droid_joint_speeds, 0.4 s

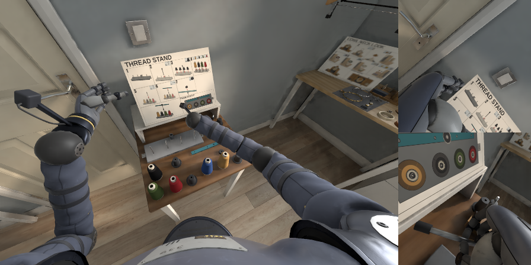R joints 48 10 -60 76 4 -92 110, 641 -72 44, 24 17 -96, 57 -82 0, 0, tips 18 35 106, 19 54 108, 7 45 63, -10 42 56, -22 42 51. L joints 13 21 2 142 12 -69 109, 529 227 383, 77 -64 -3, -63 -77 11, 96, tips 15 12 123, 21 -106 124, 4 -106 125, -13 -107 122, -28 -104 102. Torso joints 660. Base. Camera 127 -8 626, 63 -7 -77, -10 -99 0

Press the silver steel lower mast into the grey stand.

[-0.09, 0.17, 0.02, 0.43, 0.02, -0.24, 0.01, 1.00, 0.000, 0.000, 0.000, 0.000, 0.000, 0.000, 0.000, 0.000, 0.000, 0.000, 0.000, 0.000, 0.000, 0.000, 0.000, 0.00, 0.00, 0.00, 0.00, 0.01, 0.00, 0.00, 0.00, 0.000, 0.000, 0.000, 0.000, 0.000, 0.000, 0.000, 0.000, 0.000, 0.000, 0.000, 0.000, 0.000, 0.000, 0.000, -0.001, 0.000, 0.000, 0.000]
